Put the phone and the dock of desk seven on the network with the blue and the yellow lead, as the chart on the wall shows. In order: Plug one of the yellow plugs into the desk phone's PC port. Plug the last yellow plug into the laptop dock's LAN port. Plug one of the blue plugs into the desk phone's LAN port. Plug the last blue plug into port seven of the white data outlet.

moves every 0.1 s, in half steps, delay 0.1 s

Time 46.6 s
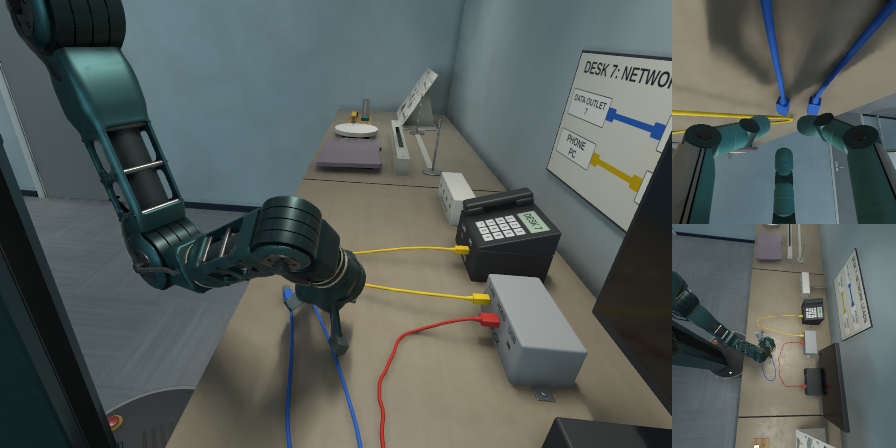C527 R494596379482568571408463512031t500476653i520512652m479512653e439579374

R490532547
R494534536
R498534520
R498530508t500503500i498499500m503498500
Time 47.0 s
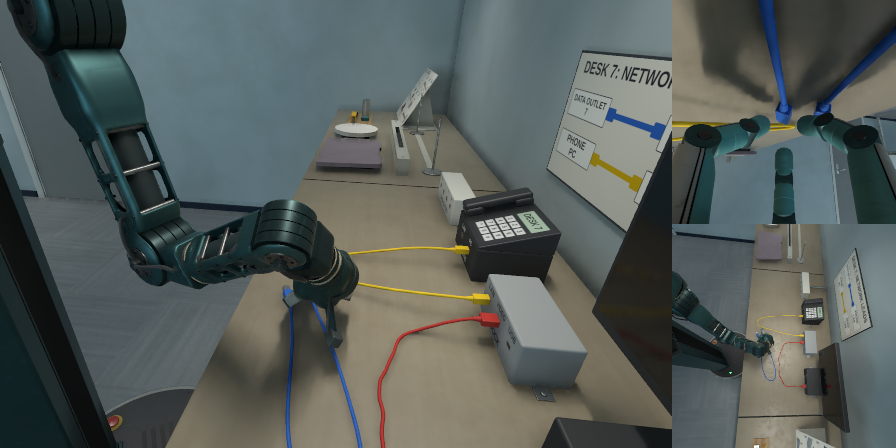C527 R492601387482569570408463512031t500476653i520512652m479512653e434581380

R500520502t500506500i496497500m505497500
R500510500m505497500
R498506500t500505500i496497500m505497500
R498506500t500504500i498499500m505497499
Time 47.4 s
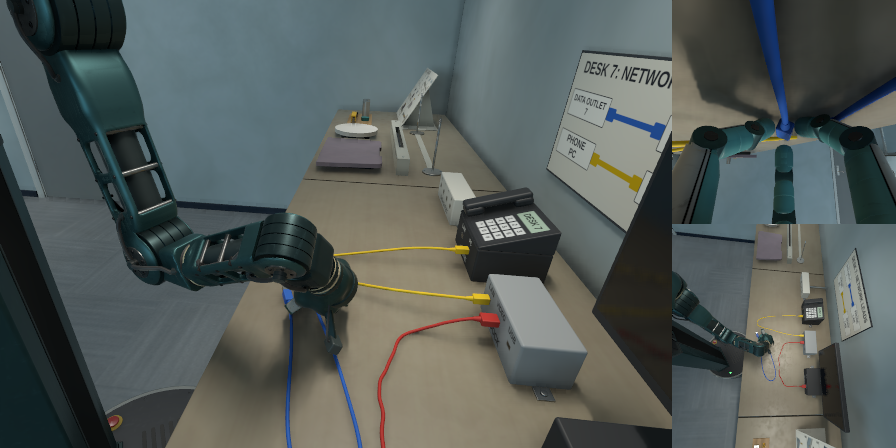C527 R492606388482569571408464512021t500482652i517510653m483510653e433582381

Rt500499500i501500500m505497499
R500506502m505497500
R500508502
Rm504497500
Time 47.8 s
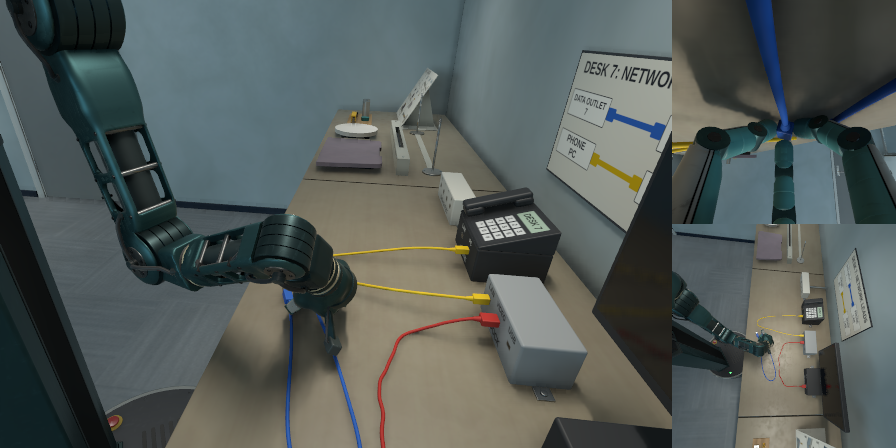C527 R492606388482569571408464512015t500484652i516509652m489506652e432582381

R500508500m505497500
Rm505497500
Rt500501500i498499499m503498498
Rt500504498i494496497m506497495
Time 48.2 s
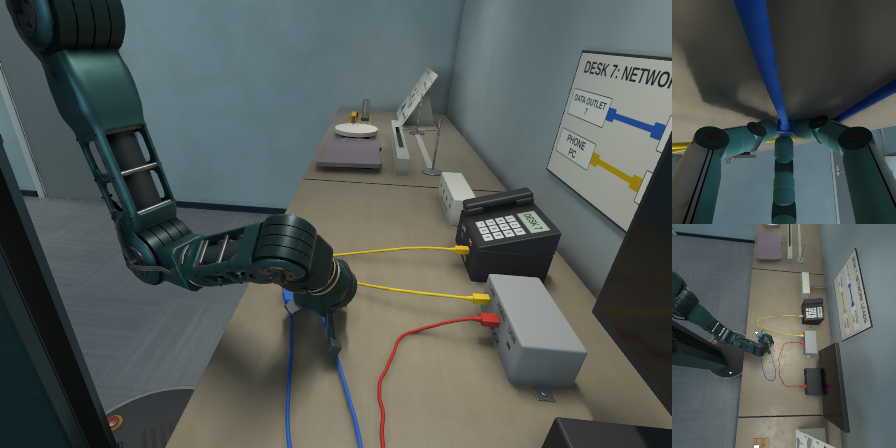C527 R492606388482568571408464512012t500484651i516509652m493504654e432582381

Rt500507497i490494495m510494492
hold
hold
R500484498500512500500
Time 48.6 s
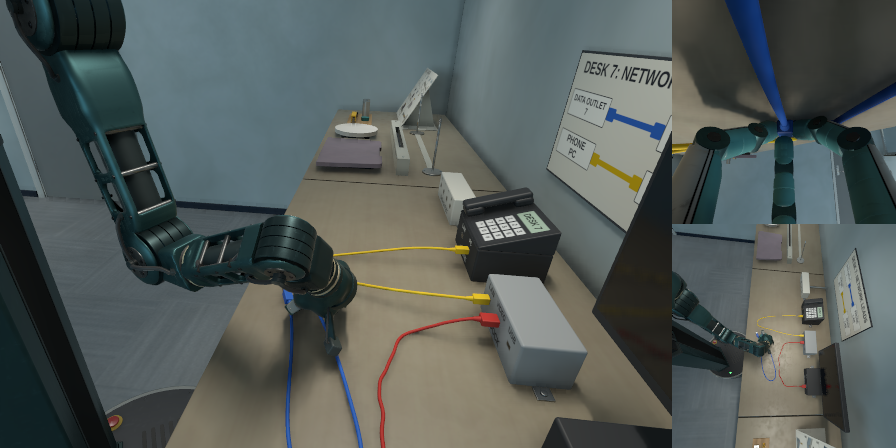C527 R492606388482568571408464512010t500485651i514508651m493504652e432582381

R503460497500524500500
R504446499500538500500t500505498i493495497m503498499
R504450501500546502500t500504499i495496498m498501502
R505468503500552500500t500504498i495495497
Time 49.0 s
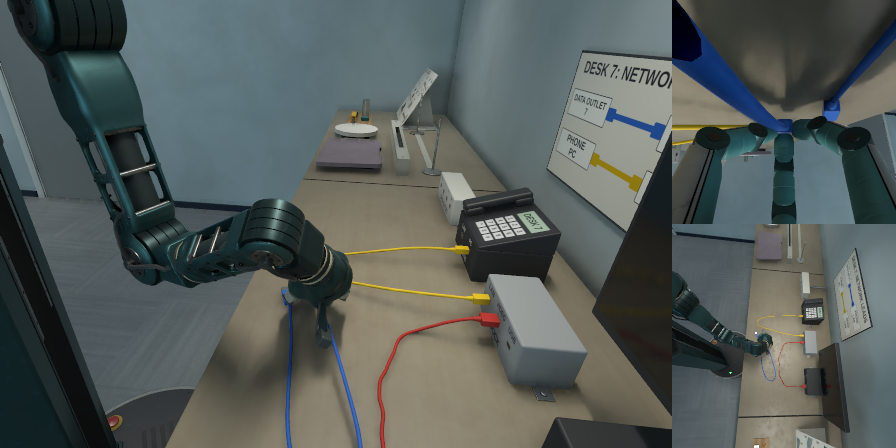C527 R493600388493568573410464526006t500485651i514508651m498501649e430582382

R509482508500554500500i495495497
R510490512500556500500i495495497
R510492512500556500500i495494497
R508494512500556500500i495494497
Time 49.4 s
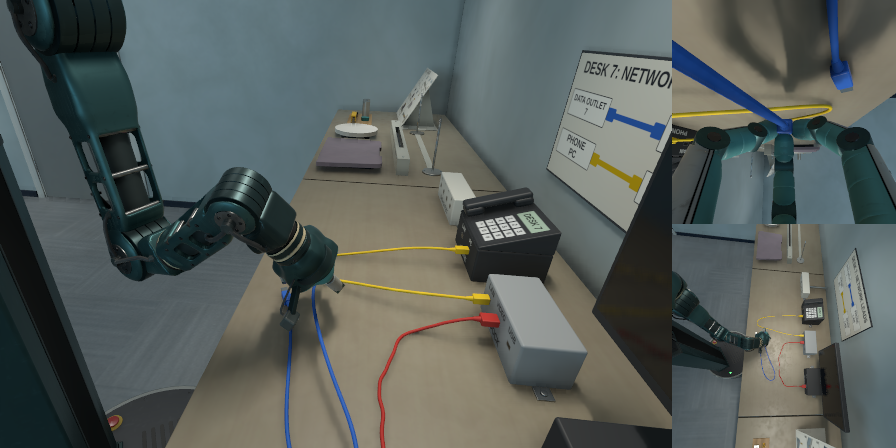C527 R495595389521569570427463558007t500485651i514508651m496502651e422584387

R508494512500556500500i495494497
R509492514500556500500i495494497m499500500
R512492513502556500500t501505498i495494497
R510492512502554500500i495493497
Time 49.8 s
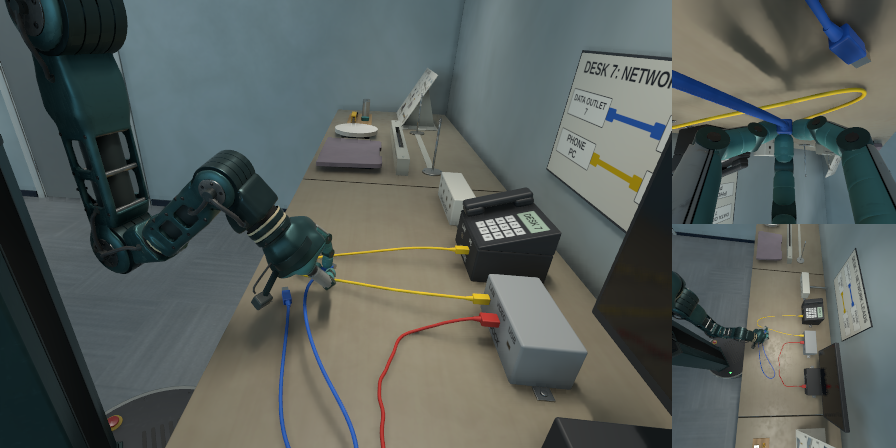C527 R498593391546569556455464582008t500485651i514508651m496502651e412585393

R508494510500550500500i495493497
R509494508498542500500i495493496
R507494506500530500500t501506497i495493496
R503496503500516500500i495493496
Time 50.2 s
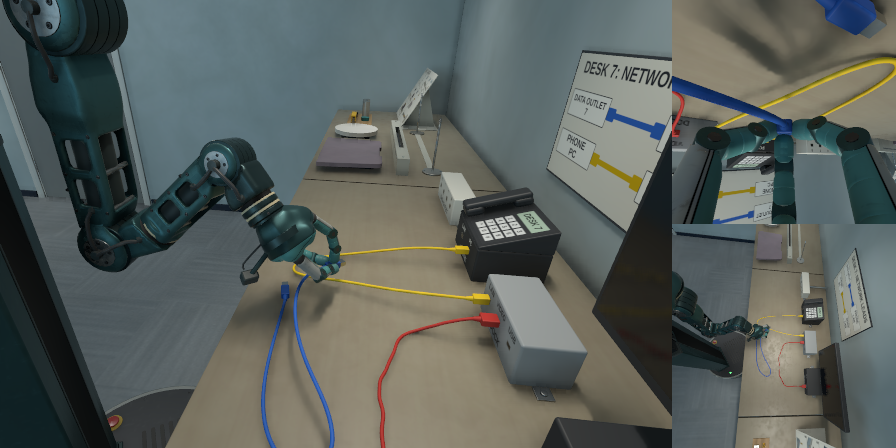C527 R500592393563569537486464592008t500485651i514508651m496503651e408585393

Ri496493497
Ri496493497
Ri495493497
Ri495493497
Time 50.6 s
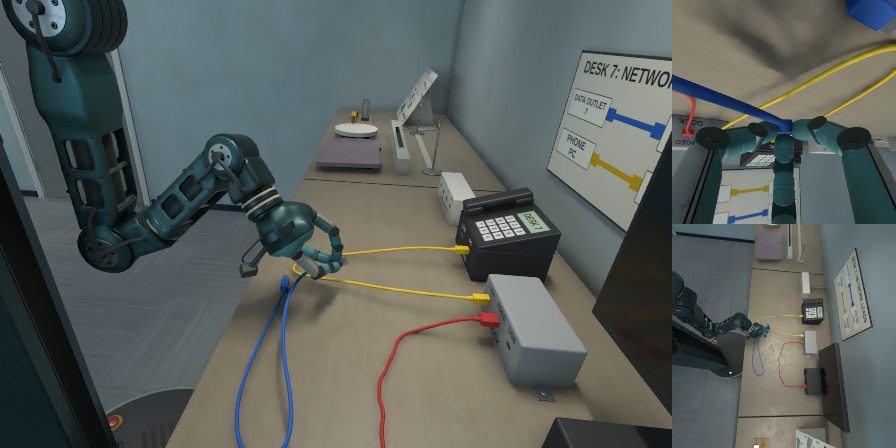C527 R501591393566568532492464593008t500485651i514508651m496503651e408585393

Ri495493497
Ri495493497
Ri495493497
Ri495493497
R504500509500502500500i495493497
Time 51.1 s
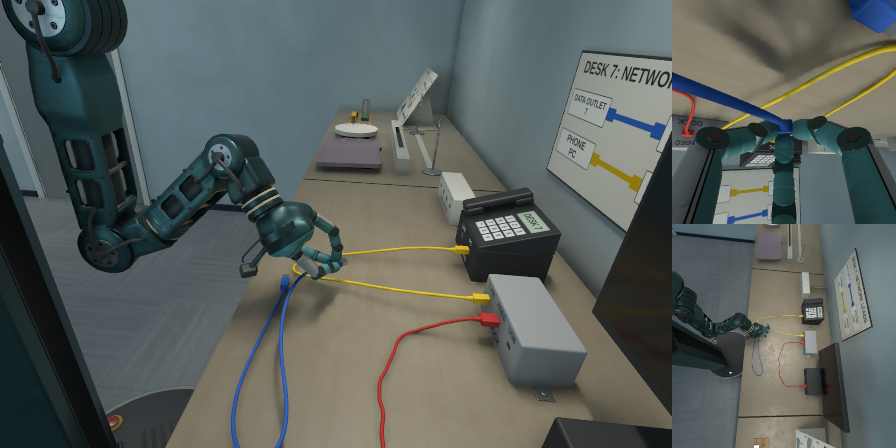C527 R501591393565569532492464593008t500485651i514508651m496503651e408585393

R514500530i495493497
R527498555500504500500i495493497
R538498580500506500500i495493496
R547498598502506500500i495493496
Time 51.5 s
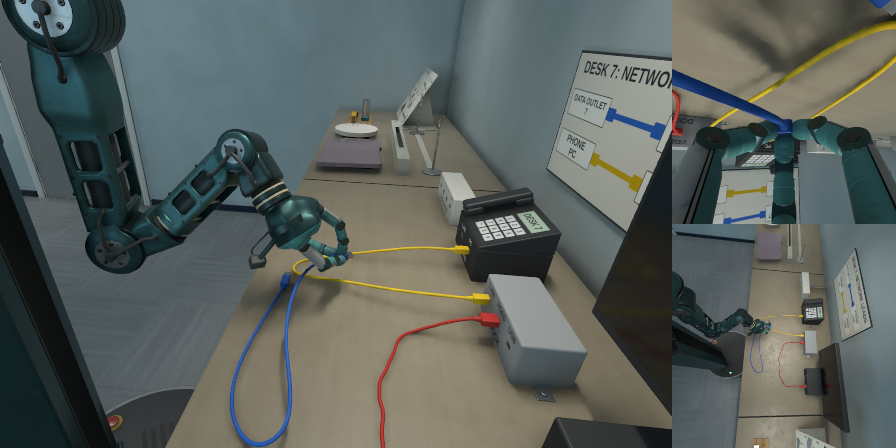C527 R504591401566568531494464593008t500485651i514508651m495503651e411585392

R551496605502506500500i495493497
R551496605502506500500i495493497
R556496604500508500500i495493497
R562496595500512500500i495493497
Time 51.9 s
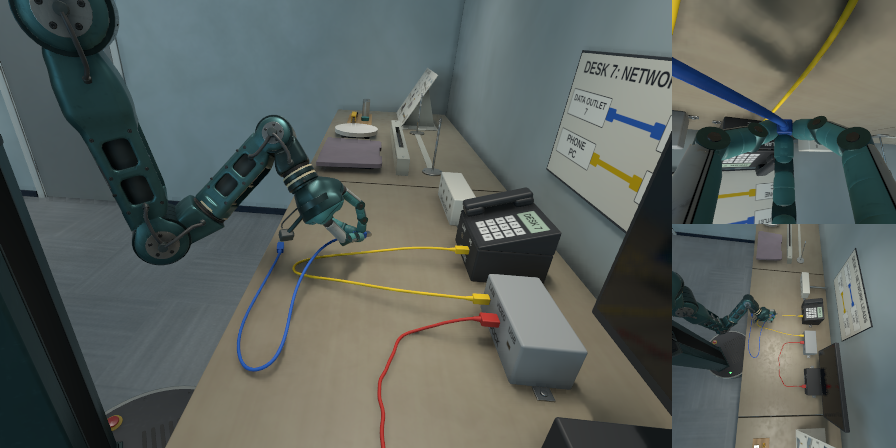C527 R515591422567568528499463593008t500485651i514508651m495503651e425584398

R576494577500518500500i495493497
R587492553502526500500i494492496m500499500
R595490522502532500500t501507497i493492496m501499500
R597490498500536500500t501508496i492491495m501498499
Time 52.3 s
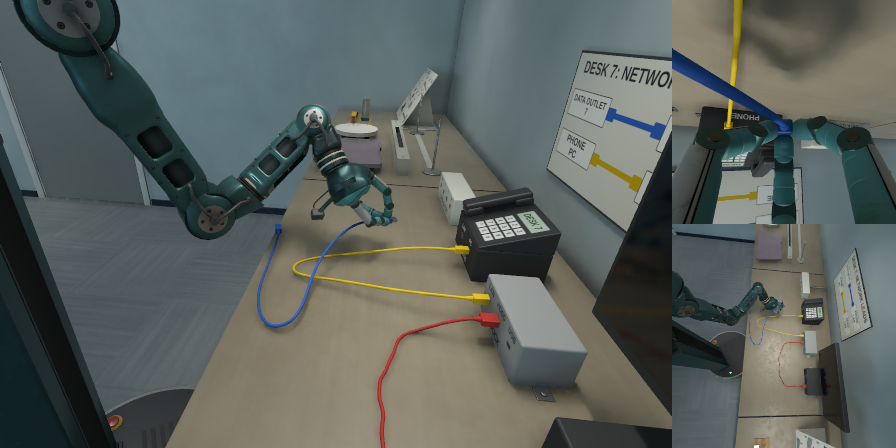C527 R531589436571568517513463592008t500485651i514508651m495503651e442578410

R596492481500538500500t501508496i492491495m501498499
R590492478500536500500t501508496i492490495
R576494479500530500500t501508496i492490495
R554494485500522500500t501508496i492490495
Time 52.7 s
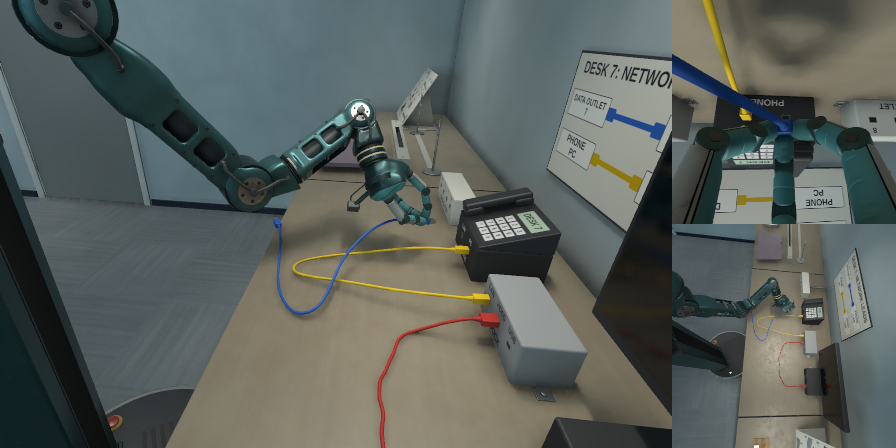C527 R550588432573568498536463585007t500485651i514508651m496502651e459567418

R526498491500512500500t501507497i493491495m501499500
Rt501506497i494492496m500499500
R500500500t501505498i496493497m499500501
Ri496493497m499500500
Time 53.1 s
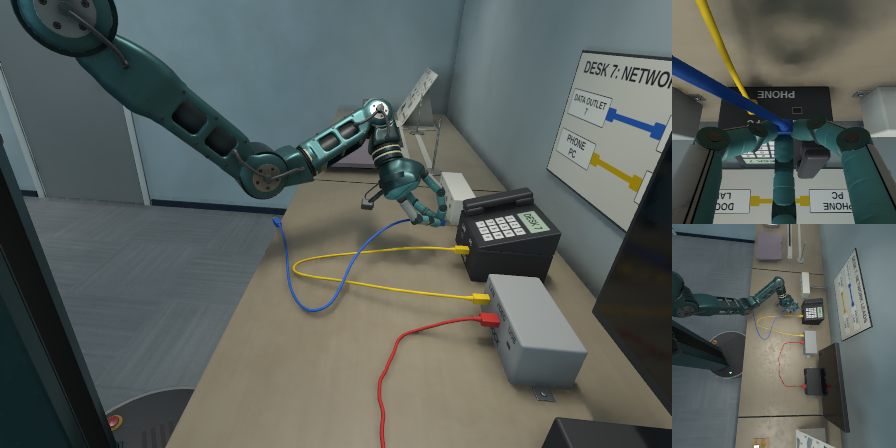C527 R556587431573568493543463582007t500485651i514508651m496502651e466561420

Ri495493497
Ri496493497
Ri496493497m500499500
Ri495493497
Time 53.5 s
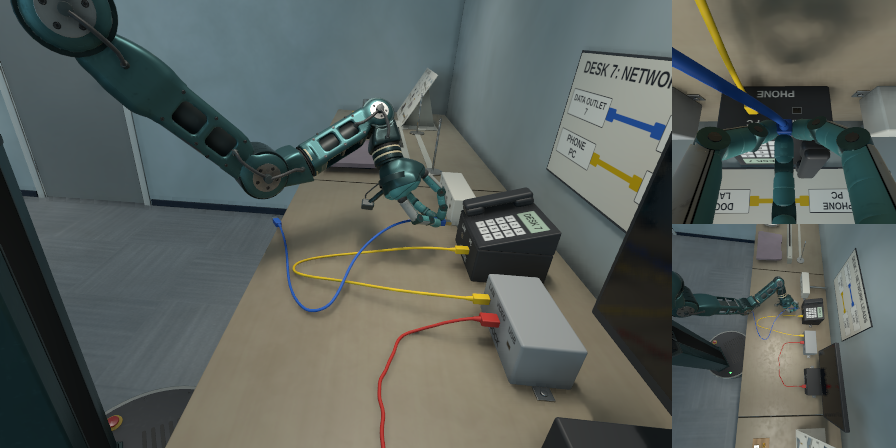C527 R556587431573568493543463582008t500485651i514508651m495503651e466561420

Ri495493497
R501508504498502498500i496493497
R508524512497504495500i495493497
R512538519495506493500i495493497
R518542520496508491500i495493497
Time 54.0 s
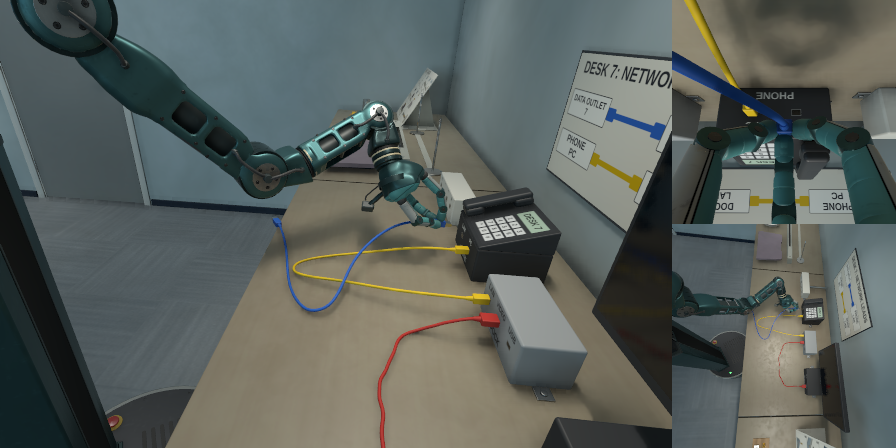C527 R556589432574567491543463582008t500485651i514508651m495503651e465561421

R521536517498508491500i495493497
R523522509499504494500t501506497i495493496m500499500
R522510503t501507497i494492496m501499500
R516502499t501505497i495493497m500499500
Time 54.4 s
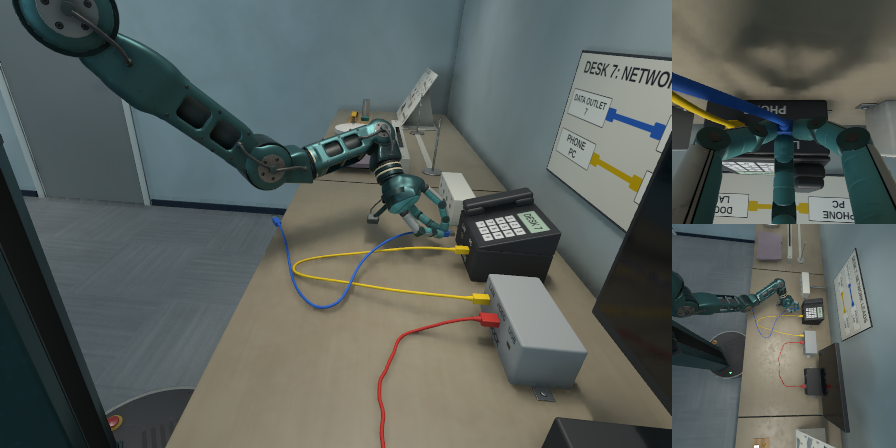C527 R561597435577563486545462581008t500485651i514508651m495503651e467558424

R513500499i496493497
R513500499i496493497
R513500499i495493497m499500500
R511500498i495493497m499500500
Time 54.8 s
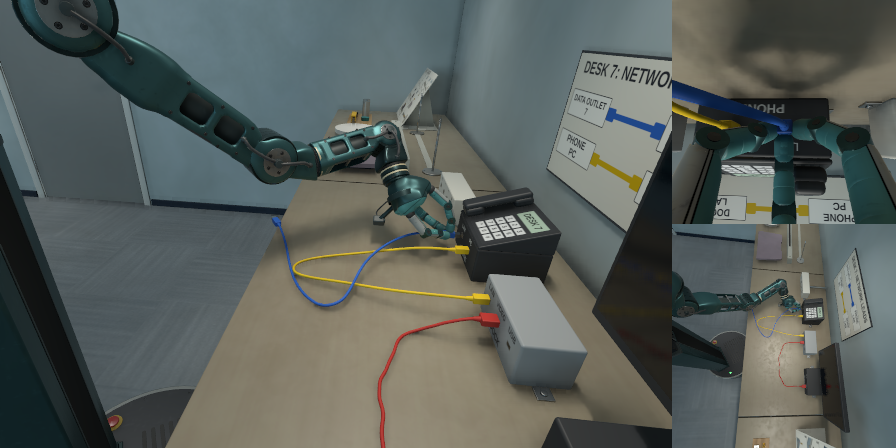C527 R564597435577562487545462581008t500485651i514508651m496502651e470555424

R508498500i495493497
R504500499i495493497m500499500
Ri495493497m500499500
Ri495493497m500499500
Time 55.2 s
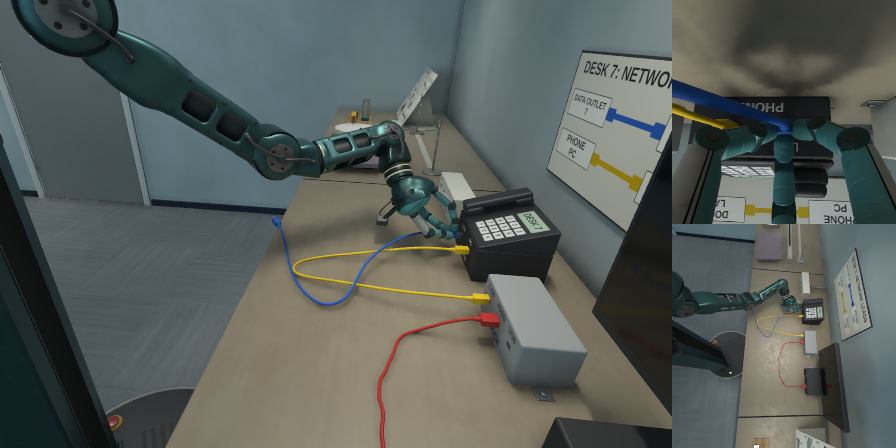C527 R565597435577563487545462581008t500485651i514508651m495503651e471553425

R502500500i495493497
Ri495493497
Rt501506497i494492496m500499500
R502500498t501513493i486486490m511493493
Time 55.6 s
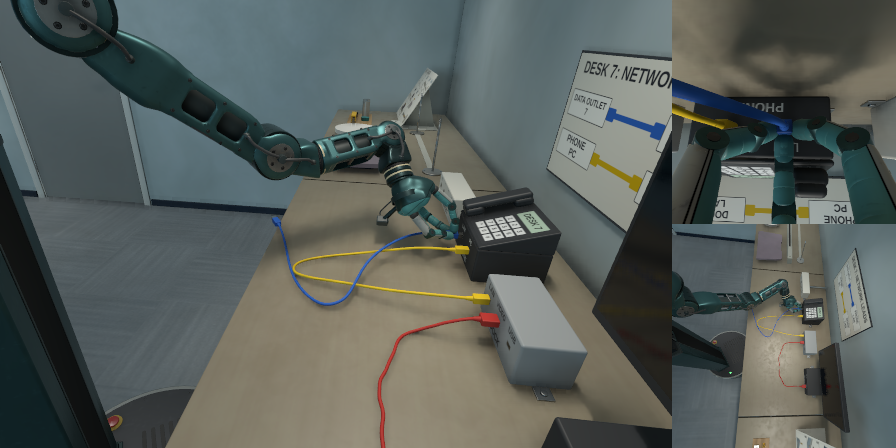C527 R565597435577563487545462581008t500485651i514508651m495503651e471553425

R504500499t501523486i474480478m523486481
R504500499t501522486i475480479m521487482
R504504499t501525484i472479476m523485479
R506506499t500513493i485488490m512492491
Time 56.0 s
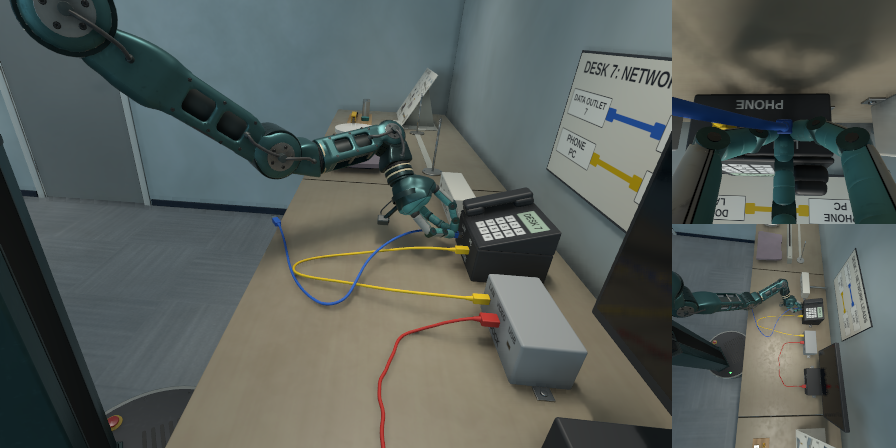C527 R566596434577562487545462581005t500486650i513508650m498501650e472553425

R506506499t500499500i500500501m499500501
Rt500499500i501500500m498501501
R502506500t500499500i501501500m497501501
R498502502t500499499i501501499m497502500
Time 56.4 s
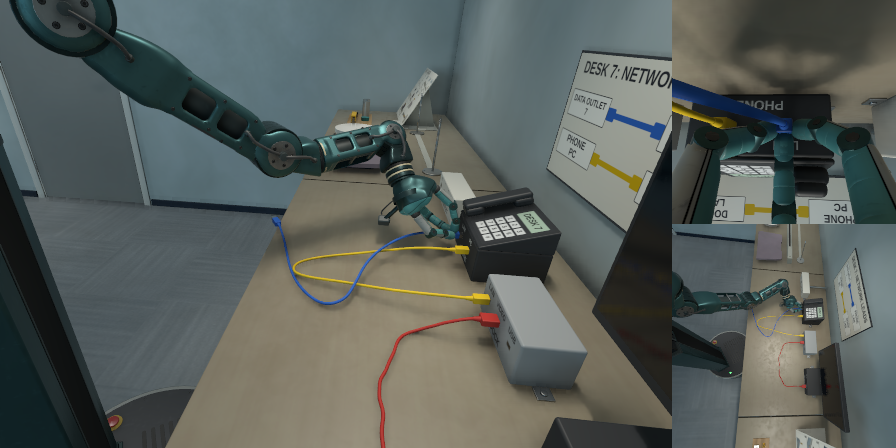C527 R566597434577562487545462581008t500484651i515509651m497502650e472552425

R494500501t500498500i502501500m497502500
R492500500t500493500i506504500m490506501
R490500500499498504500t500491501i506503501m486508502
R487500501501496506500t500494502m488507502
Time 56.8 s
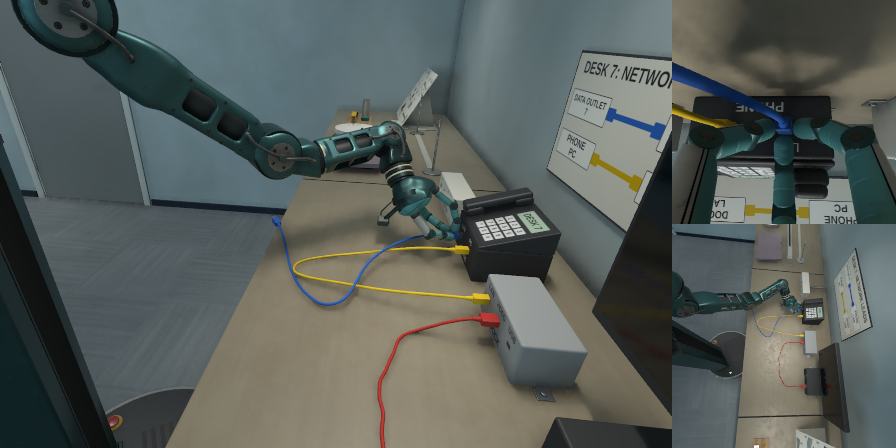C527 R566597434577562487545462581016t500480651i518510651m492504650e471553425

R487500501502494509500t500499501i500500501m492504501
R485502501504492509500t500503501i498499501m503498501
R488504499505494507500t500504501i497498501m503498501
R490506500503496505500t500504500i496498500m504498500
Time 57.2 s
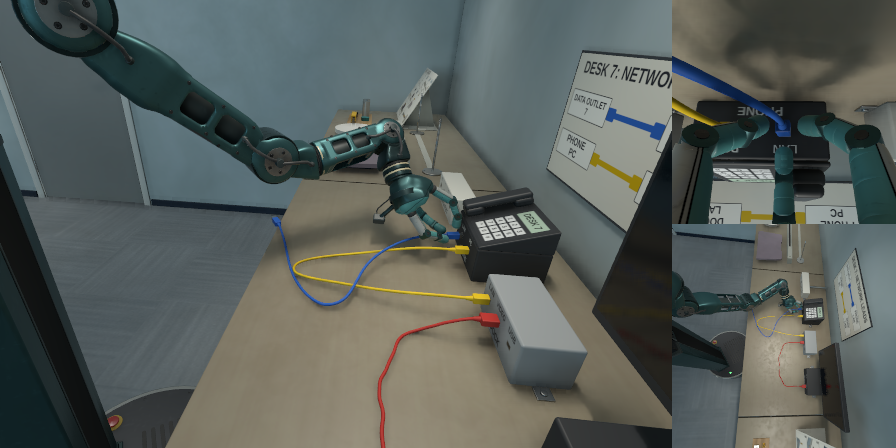C527 R563597435574567490544463582030t500476652i520512652m482511652e470555423

Rt500505500i496498500m505497500
R500502500t500506500i496497500m505497500
R504502501t500505500i496498500m505497500
Rt500505500i496497500m505497500
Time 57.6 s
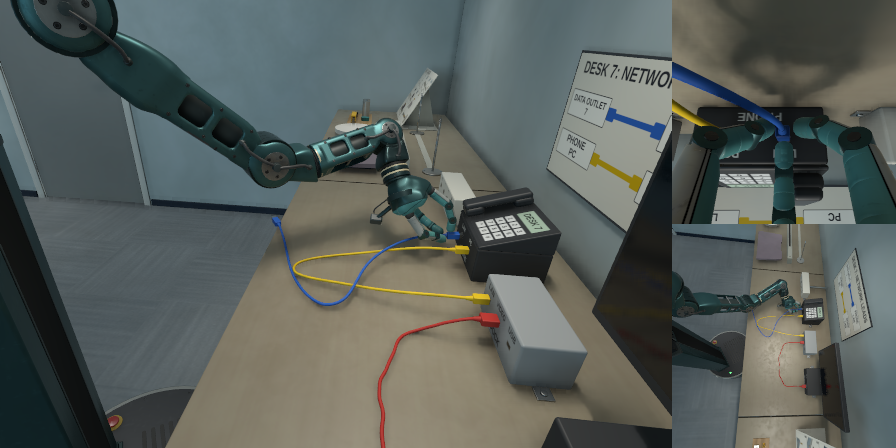C527 R562598435573568493543463583018t500482653i516509652m487507653e469556423

R502500500t500505500i496497500m505497500
R502500498t500501500i496497500m501500499
R504500499i495497500
R506498499i495497500
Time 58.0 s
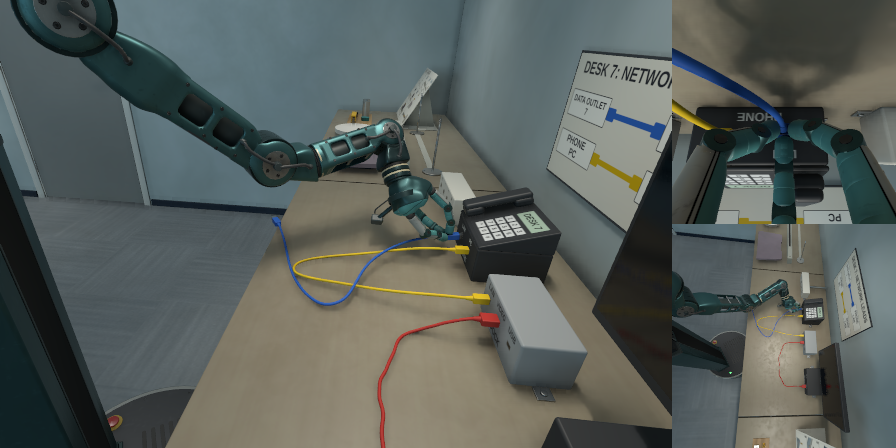C527 R562598435573568493543463583007t500487653i511506653m492505653e470556423

R508498500t500506498i494497497m506496497
R513496499t500508497i494496496m508495497
R519496498t500507497i494496495m507496497
R525498497i493496496
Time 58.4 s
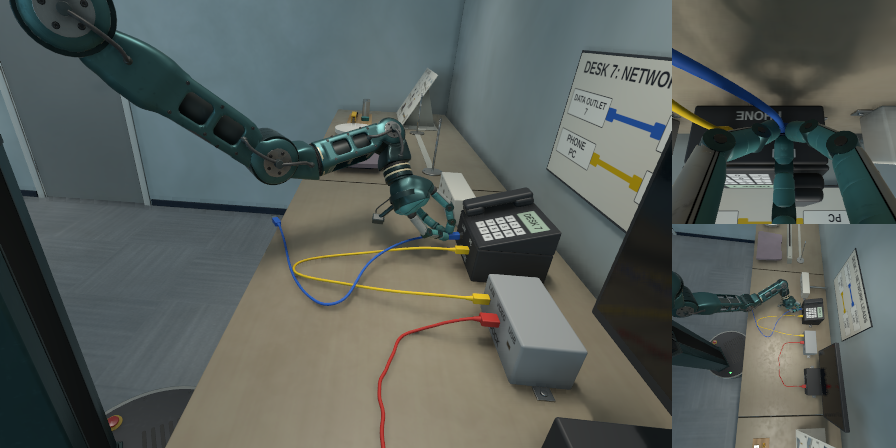C527 R563598435572569493543464583004t500487653i509505653m494504651e471555423

R528500496
R529502496
R530502494
R534502493
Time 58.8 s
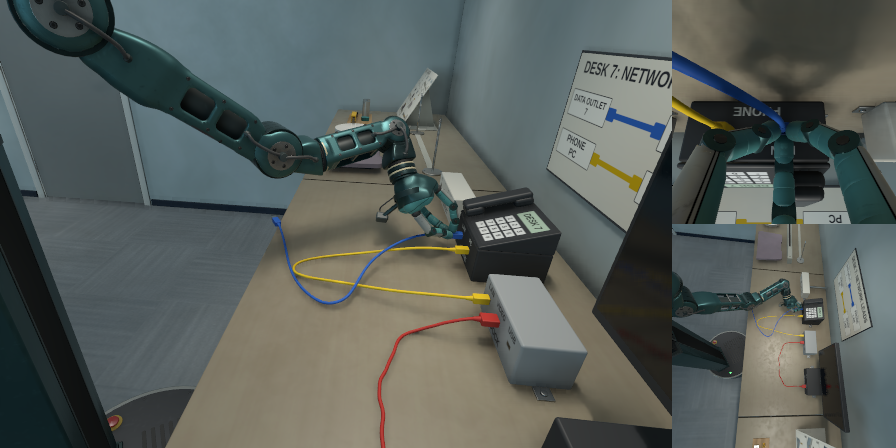C527 R565597435572569493543464583003t500488652i510506652m494503651e473552424

R539504492
R530504492
R518504494
R505506495
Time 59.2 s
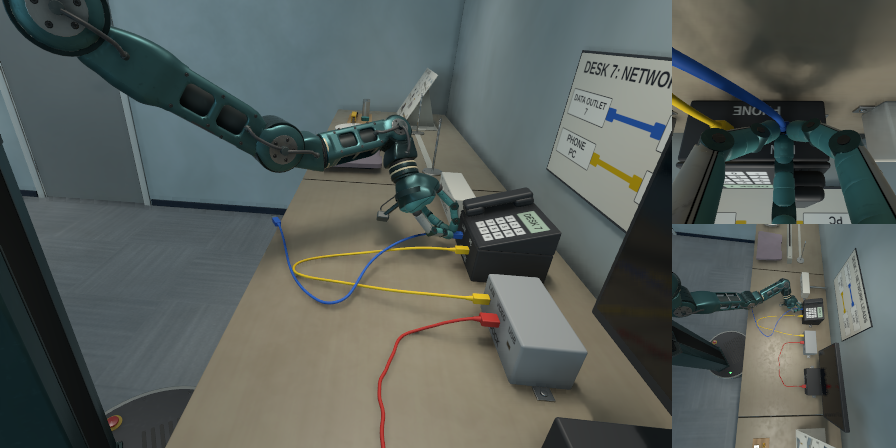C527 R565597435571570493543464583004t500487652i510506652m495503651e474550424

R497506495
R493506496
R492506498
hold
